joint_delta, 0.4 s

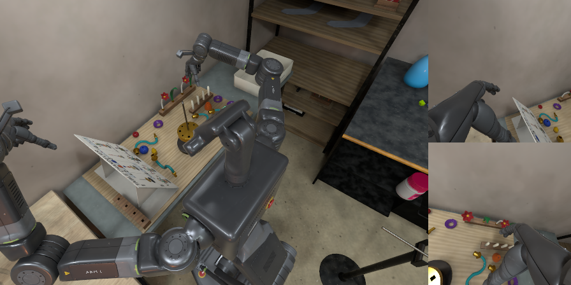R joints 95 64 -79 84 78 -81 45, 531 -414 1134, -13 20 -97, 90 -38 -20, 96, tips 15 -12 123, 23 106 124, 6 106 125, -10 40 66, -21 39 60. L joints 91 44 -30 90 74 -100 45, 503 246 1386, 16 -44 -88, -99 -3 -16, 96, tips 15 12 123, 23 -106 124, 6 -106 125, -10 -40 66, -22 -39 60. Torso joints 369. Base. Camera -155 250 1876, 39 -45 -80, -79 -61 -4

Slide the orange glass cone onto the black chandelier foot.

R412574487576413611697480t500514501i500483501m500486500r500500500l500500500 Lt500500500i500500500r500500500l500500500 B500500500
